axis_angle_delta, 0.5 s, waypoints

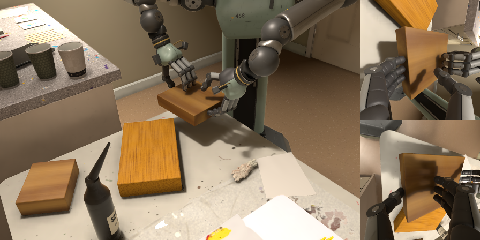R 447 -276 869, 29 37 -88, 54 70 47, 62, tips 0 -42 145, 23 37 146, 0 37 146, -23 37 146. L 544 -176 874, -40 -59 -70, -58 -43 69, 61, tips 0 39 145, 23 -39 146, 0 -40 146, -23 -40 147. Camera 1421 -172 1400, -82 -10 -56, -7 99 -7

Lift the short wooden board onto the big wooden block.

right position: 5.9 -4.0 0.4; rotation: 0.09 -0.06 0.99 11.5; gripper: 4.5; thumb: 0.0 2.6 -0.5; index: 0.0 0.0 0.0; middle: 0.0 0.0 0.0; ring: 0.0 0.0 0.0
left position: 2.7 -3.6 0.2; rotation: -0.12 0.06 0.99 10.7; gripper: 4.5; thumb: 0.0 0.0 0.0; index: 0.0 1.2 -0.1; middle: 0.0 1.3 -0.1; ring: 0.0 1.5 -0.1
